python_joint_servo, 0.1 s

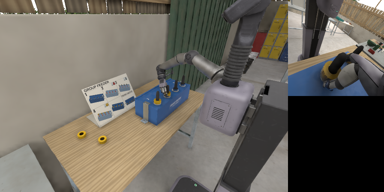R joints 114 20 8 58 3 -93 -118, 471 -227 180, -34 -15 -93, -41 91 0, 58, tips 12 4 104, 20 74 105, 5 74 105, -8 34 55. Torso joints 805. Base. Camera -24 619 713, 57 -65 -50, -76 -65 0
arm.servo_j([1.989, 0.353, 0.147, 1.017, 0.059, -1.618, -2.058])
arm.gripper.move(0.058)
arm.move_thumb(0.012, 0.004, 0.104)
arm.move_index(0.020, 0.074, 0.105)
arm.move_middle(0.005, 0.074, 0.105)
arm.move_ring(-0.008, 0.034, 0.055)
torso.move(0.805)
base.move(0.000, 0.000, 0.000)

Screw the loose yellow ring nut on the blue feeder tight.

arm.servo_j([1.979, 0.223, 0.179, 1.022, -0.190, -1.707, -2.412])
arm.move_thumb(0.013, 0.004, 0.104)
